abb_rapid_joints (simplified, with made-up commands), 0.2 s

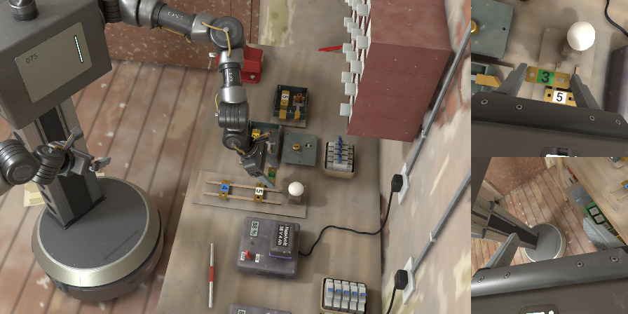R joints 75 45 -61 131 -65 26 -101, 354 -98 283, -30 69 -66, 94 32 -10, 110. L joints 88 26 -117 78 -60 -31 -4, 682 320 68, 49 31 -82, 54 -84 0, 75. Torso joints 783. Base. Camera 1265 -528 1431, -41 47 -78, 74 67 1
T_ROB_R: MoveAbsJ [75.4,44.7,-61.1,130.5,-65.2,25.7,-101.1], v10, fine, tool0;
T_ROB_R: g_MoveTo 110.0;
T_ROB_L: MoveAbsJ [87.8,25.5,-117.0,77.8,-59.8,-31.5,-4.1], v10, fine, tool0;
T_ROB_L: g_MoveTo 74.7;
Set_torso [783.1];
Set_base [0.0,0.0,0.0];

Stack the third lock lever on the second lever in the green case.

T_ROB_R: MoveAbsJ [75.3,44.7,-61.2,130.5,-65.2,25.6,-101.3], v10, fine, tool0;
T_ROB_L: MoveAbsJ [89.2,32.9,-118.6,90.7,-61.8,-35.9,1.1], v300, fine, tool0;
T_ROB_L: g_MoveTo 64.8;
Set_torso [783.9];
